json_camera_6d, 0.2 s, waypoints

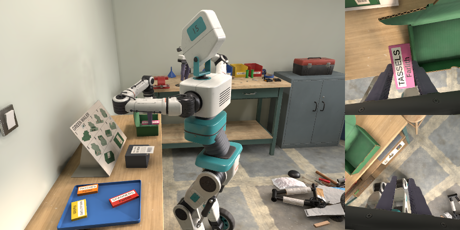R 84 -257 1735, -12 94 32, 77 -12 63, 28. L -139 40 1522, 3 94 35, -3 -35 94, 46. Base. Camera 698, -3 -93 -36
{"right": {"position": [0.084, -0.257, 1.735], "rotation": [-0.628, -0.320, 0.710, 0.770, -0.118, 0.627], "gripper": 0.028}, "left": {"position": [-0.139, 0.040, 1.522], "rotation": [-0.999, 0.041, -0.018, -0.031, -0.345, 0.938], "gripper": 0.046}, "base": [0.000, 0.000, 0.000]}

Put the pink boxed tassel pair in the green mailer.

{"right": {"position": [0.084, -0.257, 1.735], "rotation": [-0.628, -0.318, 0.710, 0.769, -0.115, 0.628], "gripper": 0.028}, "left": {"position": [-0.150, 0.022, 1.572], "rotation": [-0.999, 0.039, -0.018, -0.030, -0.357, 0.934], "gripper": 0.036}, "base": [0.000, 0.000, 0.000]}
